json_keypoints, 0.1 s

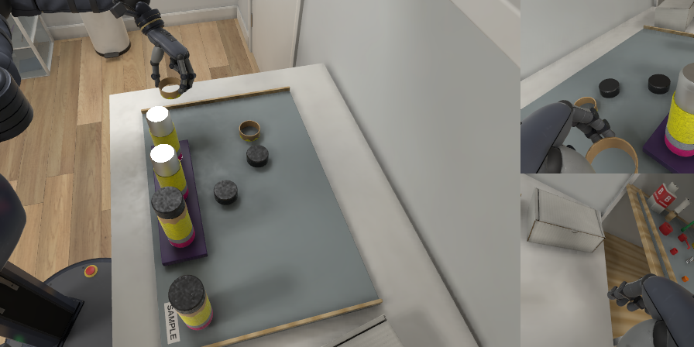R 465 -197 253, 0 0 -100, 100 0 0, 96, tips 15 -12 123, 21 106 124, 4 106 125, -13 107 122, -28 104 102. L 236 541 150, -3 -46 -89, -100 5 0, 53, tips 15 -13 124, 24 -80 126, 6 -81 125, -10 -41 57, -21 -41 52. Base. Camera 604 -95 772, -11 56 -83, 98 22 2
{"right": {"points": [464.7, -196.6, 373.3, 406.7, -196.6, 253.4, 522.7, -196.8, 253.3], "thumb": [14.9, -12.0, 123.1], "index": [21.1, 105.6, 124.2], "middle": [3.9, 106.3, 125.3], "ring": [-12.5, 106.7, 121.6], "little": [-28.2, 104.3, 102.2]}, "left": {"points": [238.9, 596.7, 256.9, 199.3, 543.3, 150.5, 272.2, 539.6, 150.3], "thumb": [15.3, -12.8, 123.9], "index": [23.9, -80.3, 125.5], "middle": [6.5, -81.3, 125.0], "ring": [-9.6, -41.1, 57.0], "little": [-21.4, -40.8, 52.0]}, "base": [0.0, 0.0, 0.000]}

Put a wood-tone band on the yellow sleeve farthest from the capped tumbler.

{"right": {"points": [464.8, -197.2, 373.2, 406.8, -197.1, 253.3, 522.8, -197.3, 253.2]}, "left": {"points": [247.0, 573.3, 298.7, 212.9, 519.3, 193.0, 271.2, 514.2, 192.9], "thumb": [16.1, -26.0, 122.3], "index": [23.6, -73.3, 124.3], "middle": [6.3, -74.3, 123.9], "ring": [-10.1, -41.5, 56.5], "little": [-21.3, -41.7, 51.2]}, "base": [-0.1, 0.0, 0.000]}
